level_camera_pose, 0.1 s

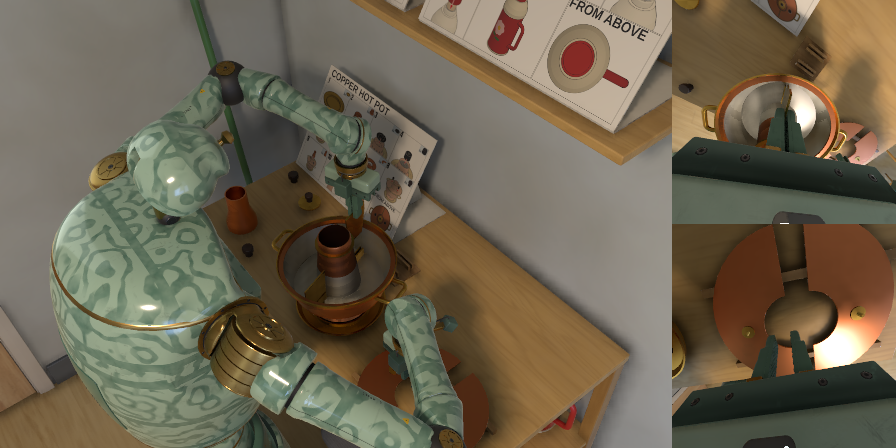R 63 1241 765, 1 100 1, 62 0 -79, 19. L -37 1082 1090, 0 100 -1, 82 -1 -57, 2. Base. Camera 1309, -5 72 70, 100 7 0
R516810441501600501562500421019 L491770523500600499582499443002 B500500500

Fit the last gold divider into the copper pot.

L491773523500600500582499443000
